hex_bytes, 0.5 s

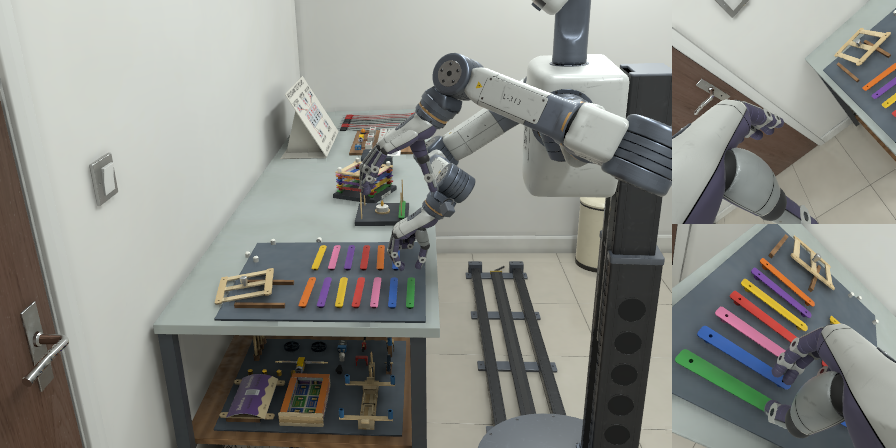R 137 689 1465, 0 100 0, -99 0 13, 24, tips 15 27 124, 24 66 125, 7 66 125, -10 41 66, -21 39 60. L 95 394 1172, 0 100 0, 98 0 -20, 96, tips 15 12 123, 21 -106 124, 4 -106 125, -13 -107 122, -28 -104 102. Base. Camera 761, -2 37 93, 100 6 0

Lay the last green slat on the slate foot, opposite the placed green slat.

9747E58F7800800800C0F800800800800800800800800800800800800800800800800800800800800800000800800800800800800800800800800800800800800800800800800
